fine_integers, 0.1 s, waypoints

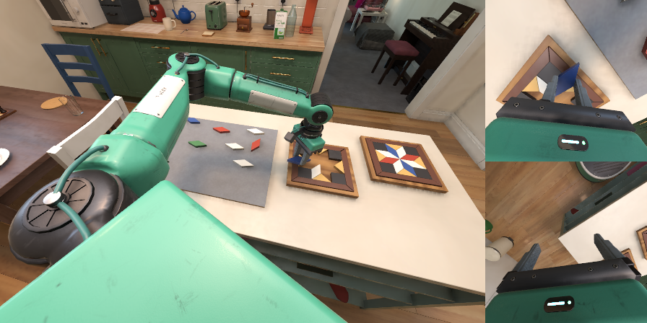R 458 -460 309, 0 0 -100, 0 100 0, 110. L 600 150 77, -1 1 -100, 50 87 0, 33. Base. Head 38 49. Camera 117 46 579, 51 40 -76, 61 -79 0
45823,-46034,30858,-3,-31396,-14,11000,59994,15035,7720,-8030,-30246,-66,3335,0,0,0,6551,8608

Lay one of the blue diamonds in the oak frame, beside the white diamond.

45771,-45974,30885,-5,-31408,-13,11000,62590,12682,6731,-6582,-30649,12,42,17,-56,-8,6404,8592
